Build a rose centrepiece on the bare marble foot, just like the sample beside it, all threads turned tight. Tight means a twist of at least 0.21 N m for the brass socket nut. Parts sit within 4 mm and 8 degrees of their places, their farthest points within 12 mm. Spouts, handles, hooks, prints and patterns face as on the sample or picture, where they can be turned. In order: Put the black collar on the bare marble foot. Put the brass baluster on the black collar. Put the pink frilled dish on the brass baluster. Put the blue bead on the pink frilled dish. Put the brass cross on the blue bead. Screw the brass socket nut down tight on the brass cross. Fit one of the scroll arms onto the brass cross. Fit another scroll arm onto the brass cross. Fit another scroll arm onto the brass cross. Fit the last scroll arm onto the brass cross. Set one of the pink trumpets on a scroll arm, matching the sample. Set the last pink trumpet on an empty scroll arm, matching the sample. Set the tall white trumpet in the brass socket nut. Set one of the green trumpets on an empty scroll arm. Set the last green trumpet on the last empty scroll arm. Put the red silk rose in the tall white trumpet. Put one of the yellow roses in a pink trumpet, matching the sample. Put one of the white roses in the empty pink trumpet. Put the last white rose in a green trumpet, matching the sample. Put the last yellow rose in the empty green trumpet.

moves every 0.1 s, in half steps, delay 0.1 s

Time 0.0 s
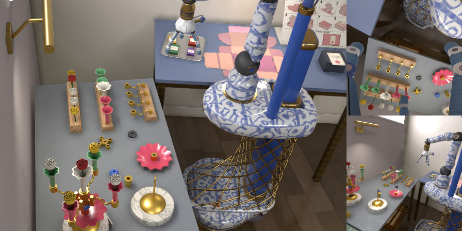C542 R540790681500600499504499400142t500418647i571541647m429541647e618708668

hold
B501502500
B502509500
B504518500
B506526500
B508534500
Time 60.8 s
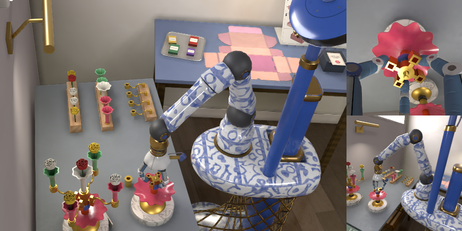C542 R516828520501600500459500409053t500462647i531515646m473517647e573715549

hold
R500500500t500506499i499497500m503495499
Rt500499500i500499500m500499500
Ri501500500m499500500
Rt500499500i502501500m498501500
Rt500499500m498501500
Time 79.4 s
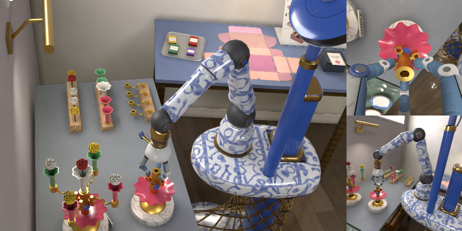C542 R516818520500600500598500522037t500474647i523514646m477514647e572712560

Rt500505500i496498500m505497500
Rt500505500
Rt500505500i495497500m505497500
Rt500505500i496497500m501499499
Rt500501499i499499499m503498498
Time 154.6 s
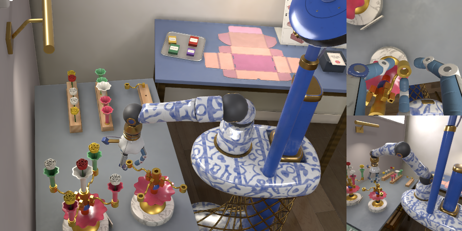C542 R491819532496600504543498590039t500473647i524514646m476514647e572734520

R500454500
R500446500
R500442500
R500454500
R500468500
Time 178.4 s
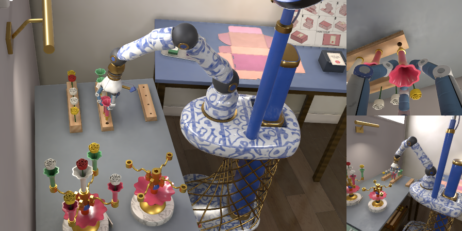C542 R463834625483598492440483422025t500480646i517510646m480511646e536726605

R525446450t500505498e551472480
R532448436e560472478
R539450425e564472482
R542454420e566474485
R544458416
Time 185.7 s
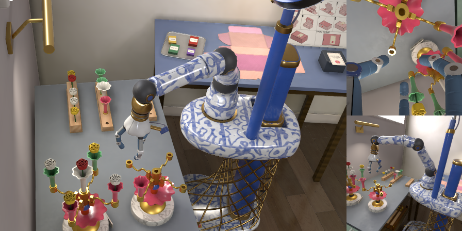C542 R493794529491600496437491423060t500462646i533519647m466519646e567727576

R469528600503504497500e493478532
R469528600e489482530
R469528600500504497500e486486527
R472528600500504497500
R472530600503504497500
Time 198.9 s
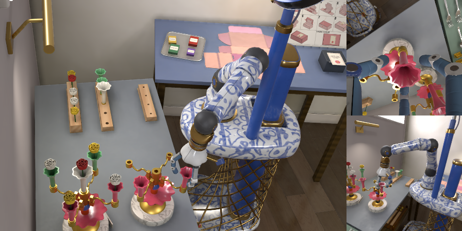C542 R542803507488599499427491432060t500462646i533519646m467519647e594727574

R498456504t500492500i507504500m493504500
R494452508t500493500
R489458518
R485466529m498501500
R477478544
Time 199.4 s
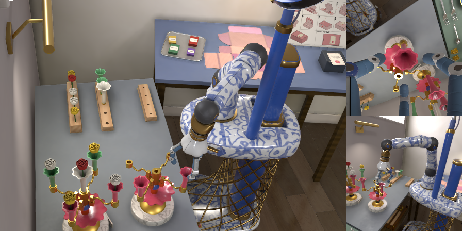C542 R540792509488599499427491433075t500455646i539522646m461523647e592723579

R469484556502500499500e494478534
R460492571e491476539
R457500579502500499500e486474546
R452508586500500497500e482474550
R449514588e479476547
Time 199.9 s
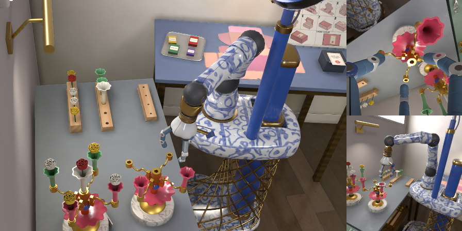C542 R530790527490599499427492432075t500455646i540523646m460523647e588716591

R449518591502500499500
R449518591502500499500
R447520592502500499500
R449522591502500499500
R450522590502500499500
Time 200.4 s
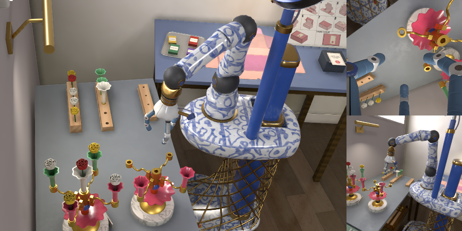C542 R516795552492600498427493432075t500455646i540523646m460523647e582711603

R450522590502502499500e483496514
R449522591502502496500
R449522591
R449522591502500499500
R449522591
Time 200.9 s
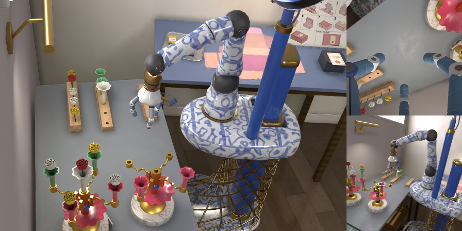C542 R502802577495600499426495433075t500455646i540523646m460523647e576710605

R447524589502500499500
R447524589
R449522591502500499500e453516479
R450522590502500499500e446520480
R449522588502500499500e440522488
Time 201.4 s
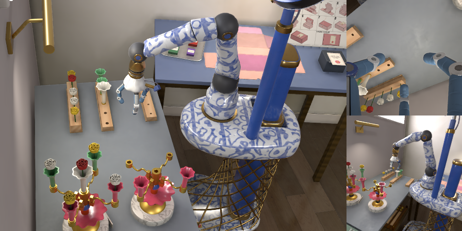C542 R487808602496600499426497432075t500455646i540523646m460523647e563714601

R449522591e435524495
R449522591502500499500
R449524591
R450524590
R450524590500500500500
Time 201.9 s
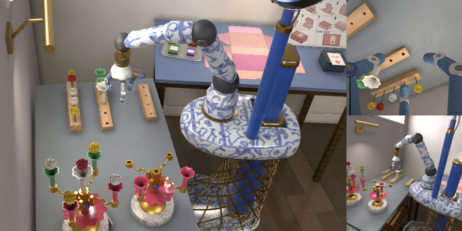C542 R473815627499600499426498432075t500455646i540523646m460523647e543722602

R450526590e426542527
R449530588502500499500
R451532587
R454534584
R462536569500502500500
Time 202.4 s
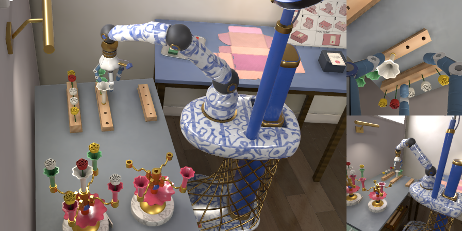C542 R458824653500600499427500432075t500455646i540523646m460523647e523735613

R471536549
R481534530501500502500
R492526515
R498512504
R502504499
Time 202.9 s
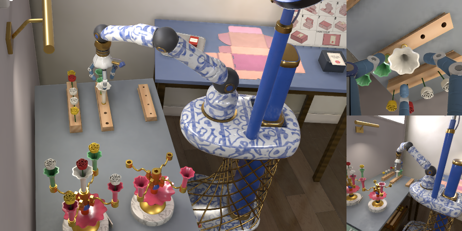C542 R454832661501600500426500433075t500455646i540523646m460523647e517742618

hold
hold
R500510500
R500524500e492512494
R500534500
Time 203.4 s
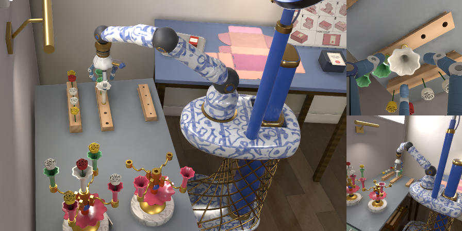C542 R454833661500600500426500433075t500455646i540523646m460523647e516743617

R499538498
R500536500
R500528500
R500514500
hold
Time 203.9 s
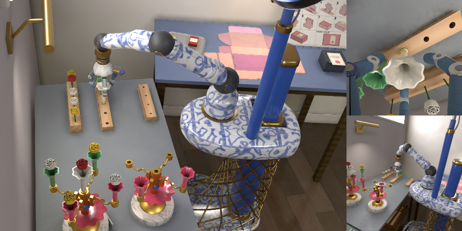C542 R454842661500600500426500433075t500455646i540523646m460523647e514746618

hold
Rt500503500i498499500m502499500
Rt500505500i496498500m504498500
hold
Rt500505500i496498500m504498500
Rt500505500i496498500m504497500
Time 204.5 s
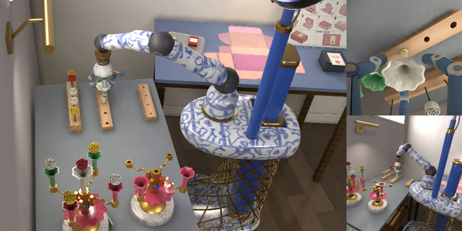C542 R454842661500600500426500433066t500460646i536521646m464521647e514746618

Rt500505500i496498500m504497500
Rt500505500i496498500m504497500
Rt500505500i496498500m504498500
Rt500505500i496498500m505498500
Rt500505500i496498500m505498500
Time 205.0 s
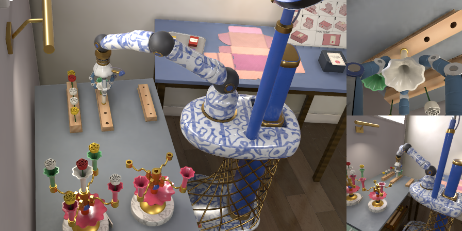C542 R454842661500600500426500433052t500468646i530518646m470517647e514746618

Rt500505500i496498500m504498500
Rt500505500i496498500m504497500
Rt500505500i496498500m504497500
Rt500505500i496498500m504497500
Rt500504500i497498500m504498500
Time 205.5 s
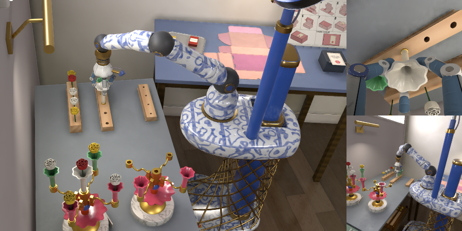C542 R454842661500600500426500433039t500475646i525515646m476514647e514746618

Rt500504500i497497500m504498500
Rt500499500i496497500m504498500
Rt500501499i498499499m502499499
Rt500505498i494497498m506497497
Rt500507498m506497497
hold
Rt500504499i494497498m505497498
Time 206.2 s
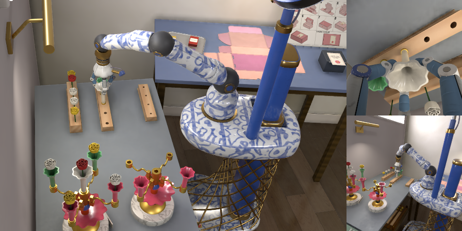C542 R454843661500600500426500433032t500479646i523514646m479512646e514746618

Rt500503499
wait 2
R500484500
R500470500
R502460499
R502454496
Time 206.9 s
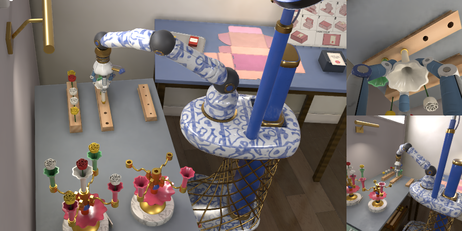C542 R454837661500600500426500433032t500479646i522514646m479512646e515744618

R507454484
R515456469e525474474
R526456447
R533454427
R536454416
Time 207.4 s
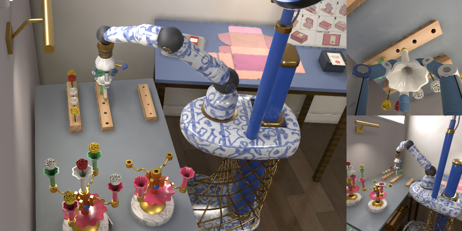C542 R459825649500600500426500433032t500479646i522514646m479512646e525734610

R538458412
R540460408e563462457
R540464408e561466461
R539466407499500498500e562468468
R540466405497500500500e563472475
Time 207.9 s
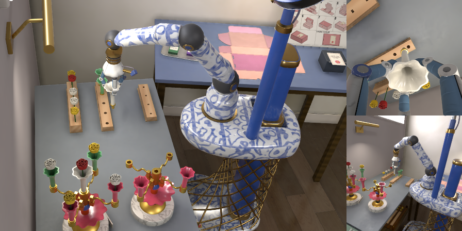C542 R470814624500600500426499433032t500479646i522514646m479512646e542724600

R541466407
R540466408
R540466408
R541466407
R541466407e549486490
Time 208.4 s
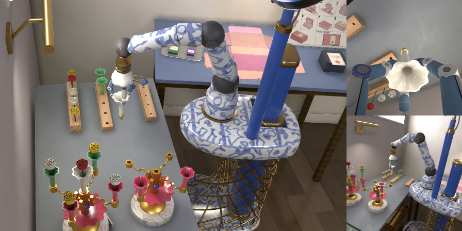C542 R481805599500600499426499433032t500479646i522514646m479512646e559717597

R540466408e545490488
R540468408498500501500e540492492
R539466407
R540466408
R540468408
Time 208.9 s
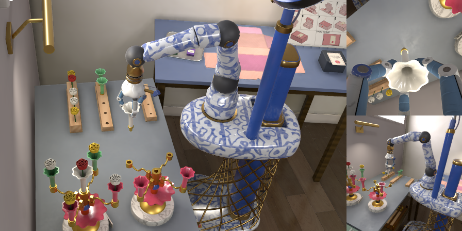C542 R492796573498600499426498433032t500479646i522514646m479512646e570715594

R540468408
R541466407
R540468408e519510473
R540468408e517514467
R540470405497498500500e513518466
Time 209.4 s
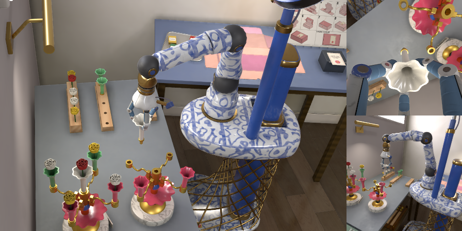C542 R505786545499600499426498433032t500479646i522514646m479512646e575717588

R540472405
R540476408
R537484414
R531496429
R523506446
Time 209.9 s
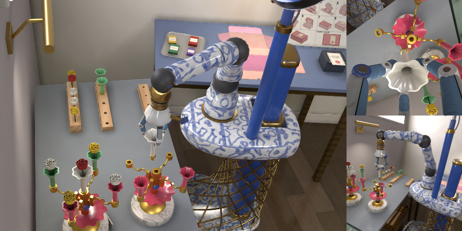C542 R515783522499600499427498432032t500479646i522514646m479512646e577724578

R514514470
R507520486
R502512496
hold
hold
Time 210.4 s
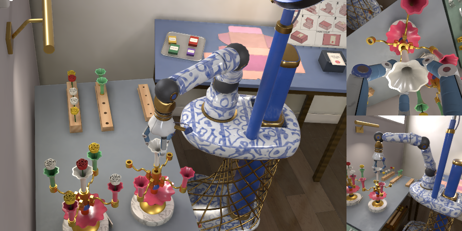C542 R516786519499600498427498432032t500479646i522514646m479512646e577725576

hold
R504506505497502503500
R506512508497502505500
R505512509498500504500
R501514504e510500499
R500518500e508504494
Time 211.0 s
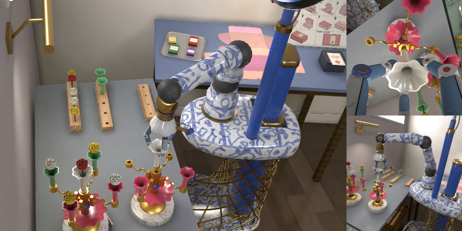C542 R517788521496600496426495433032t500479646i522514646m479512646e580724577

R500520500
R500522500
R500520500
R500512500
hold
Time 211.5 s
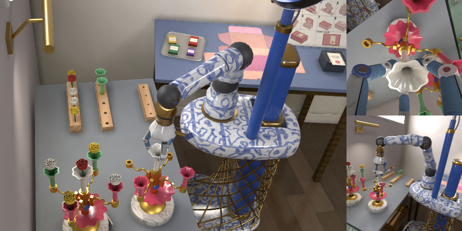C542 R517794520496600497426495433032t500479646i522514646m479512646e580725576

hold
Rt500502499i495497498m504498499
Rt500501500i498499500m501499500
Rt500499500i501500500m499500500
Rt500499500i501501500m499501500
Rt500498500i502501500m499501500
Rt500498500i502501500m498501500
Rt500492500i505503500m495503500
Rt500487500i510506500m490506500
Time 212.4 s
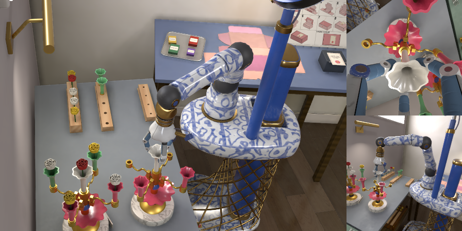C542 R517794521496600497426495433039t500474646i525515646m476514646e580724576

Rt500482500i514508500m486508500
Rt500485501i513507501m488507501
Ri507504500m492505500
Ri503501500
Rt500498500
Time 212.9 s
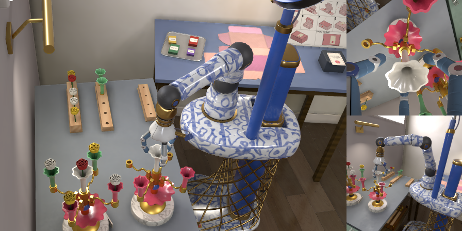C542 R517794521496600497426495433074t500455647i539523646m461522647e580724576

hold
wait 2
R500486500
R500470500t500503500i498499500m502499500
R498456504t500505500i496498500m504498500
R498450507t500505500
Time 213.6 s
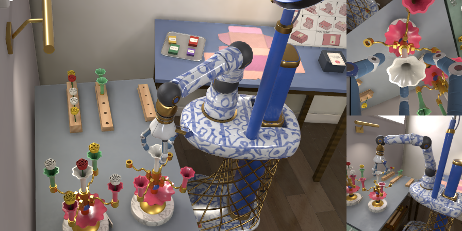C542 R517788521496600496426495433072t500456647i538522646m462522646e579724577

R493456516t500505500i496498500m504498500
R488466529t500502500i498499500m502499500
R481478545t500505499i494496499m506496499
R475490560t500501500i499499500m501499500e501482528
R472500572t500505499i495497499m505497499
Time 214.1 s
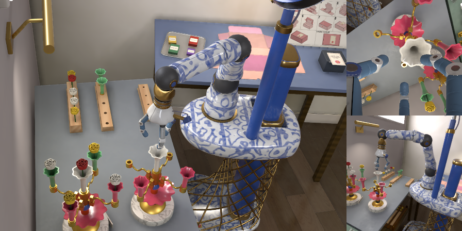C542 R512780531496600496426495433059t500462646i533519646m468519646e578720584

R468508580t500499501i501500501m499501501
R463516586t500499500
R463522592502500499500
R461526593e489488530
R461528593e488490523
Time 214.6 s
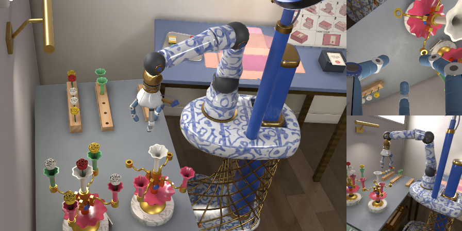C542 R501786557497600496426495432061t500462646i533519647m467519647e576714594

R462530591503500500500
R461532593
R462532591502500499500
R462530591
R462532591
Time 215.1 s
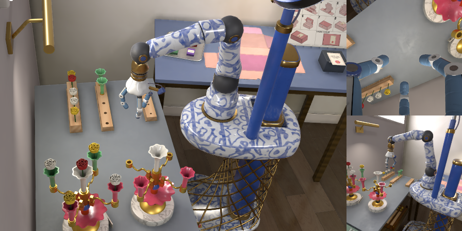C542 R492794580498600497426496432061t500462646i533519647m467519647e570713600

R463532592e472508498
R463530592503500500500
R462532591
R460532592
R461532593502502499500
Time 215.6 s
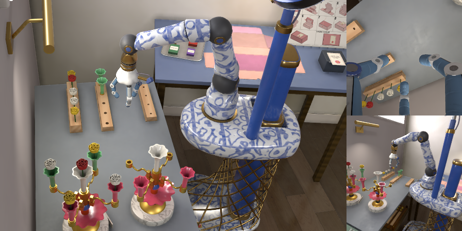C542 R481803605499600497426497432061t500462646i533519647m467519647e559716600

R463532592
R463532592503500500500e441524505
R462530591e438526508
R462532591e438528516
R461532593e437532525
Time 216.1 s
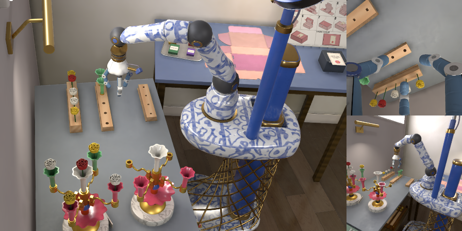C542 R470812630500600498426498433061t500462646i533519647m467519647e542723602

R461532593
R463534592503500500500
R462534591
R463536589
R463538589
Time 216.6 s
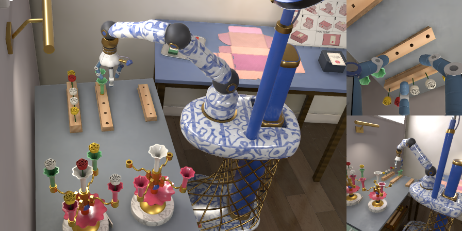C542 R460822656500600499426500432061t500462646i533519647m467519647e524734613

R463540586e445554552
R464542584e449558551
R470544570500500500500
R477542554
R486536530501500502500
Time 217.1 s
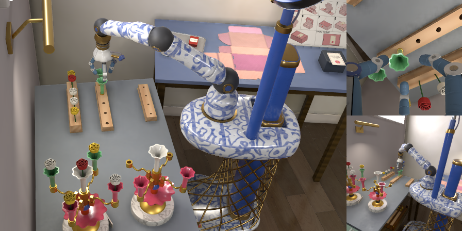C542 R451834676501600499426500432061t500462646i533519647m467519647e512749628

R495528512
R498514501
R498504501
R500500500
hold
R500500500
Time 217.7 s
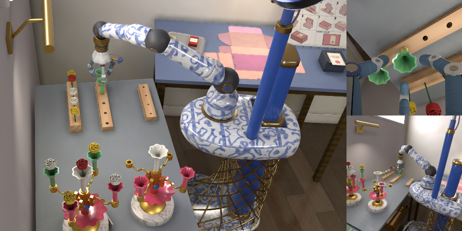C542 R450838678500600499426500432061t500462646i533519647m467519647e510751629

R500510500
R499522498
R499532498
R500536500
R500532500
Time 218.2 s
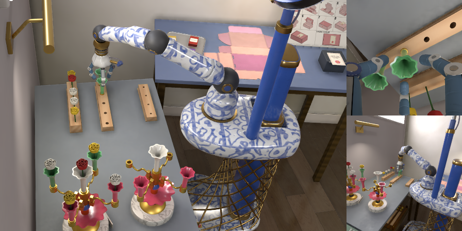C542 R450844678500600499426500432061t500462646i533519647m467519647e509753630

R500524500
R500514500
hold
hold
Rt500502501i497499500m503498500
Rt500505501i495498500m505497500
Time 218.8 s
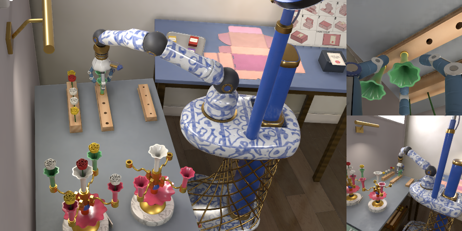C542 R450848678500600499426500432060t500462647i533519647m467519647e508755630

Rt500505500
Rt500506500i495497500m505497500
Rt500506500i495497500m505497500
Rt500506500i495497500m505497500
Rt500506500i495497500m505497500
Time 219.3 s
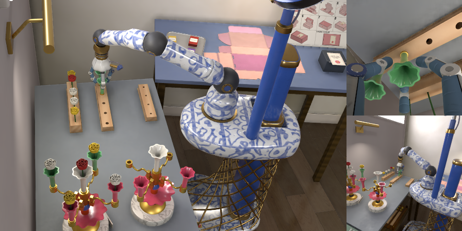C542 R450848678500600499426500432041t500471647i525514647m475515647e508755630

Rt500506500i495497500m505497500
Rt500506500i495497500m505497500
Rt500506500i495497500m505497500
Rt500506500i495497500m505497500
Rt500506500i495497500m505497500
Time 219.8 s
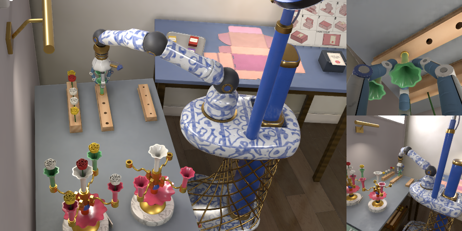C542 R450848678500600499426500432027t500479647i519511647m481511647e508755630

Rt500502499i498499499m502499499
Rt500504498i494496497m506497497
Rt500505497i491495495m508495495
Rm508495496
hold
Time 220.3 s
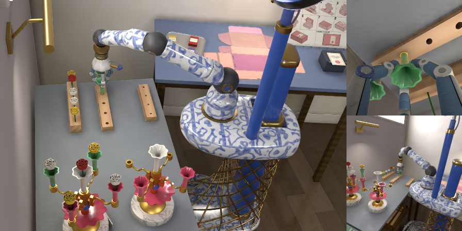C542 R450848678500600499426500432023t500482646i518510647m482510646e508755630

Rm507496497
Ri493496497
R500496500m508497497
R500484500
R501472502
R503462500
R502456496e508484488
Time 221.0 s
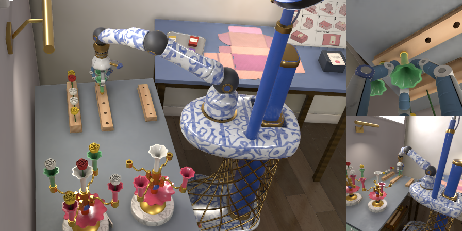C542 R450844678500600499426500432023t500482646i518510647m483510647e510752630

R504456483
R508458467
R514458449
R520458431
R524460417t500503499i491497496
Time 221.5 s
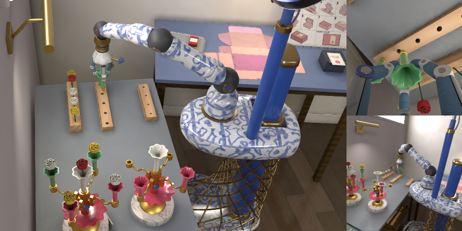C542 R452832669500600499426499432023t500483646i518510647m483510646e516743621

R524460411
R525462405497500500500e544462444
R526466404
R526468404
R526468404499500498500
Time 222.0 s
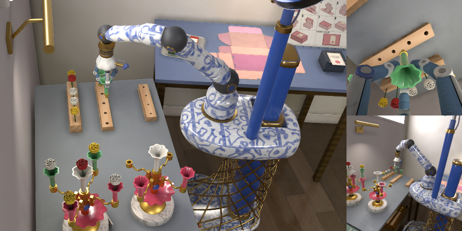C542 R459822644499600499426498433023t500483646i517511646m482510647e529732606

R526468404
R526468404497500500500e548476461
R526468404t500502499i492496497m509498496
R526470404
R526470404497500500500
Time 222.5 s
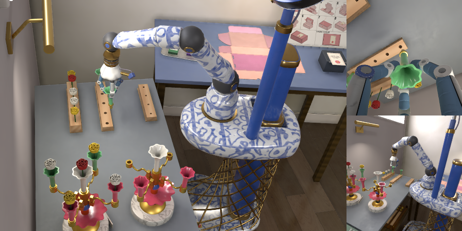C542 R468813615499600498426498433023t500482646i518511647m483510646e543725597

R526468404496500498500
R526468404e539490478
R526470404e538494473
R528470403497500500500e536494477
R526468404
